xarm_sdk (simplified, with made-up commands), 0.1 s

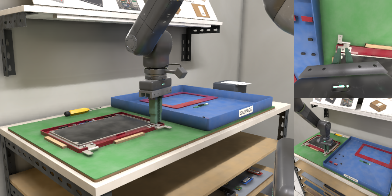R 505 -225 836, 0 0 -100, 15 99 0, 13. Base. Camera 179 532 1064, 42 -89 -20, -91 -42 0
arm.set_servo_cartesian([504.6, -224.7, 836.3, -180.0, 0.0, 171.3])
arm.set_gripper_position(98)
base.move(0.0, 0.0, 0.0)

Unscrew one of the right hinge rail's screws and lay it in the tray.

arm.set_servo_cartesian([505.6, -225.4, 828.4, -180.0, 0.0, 171.3])
base.move(0.0, -0.1, 0.0)
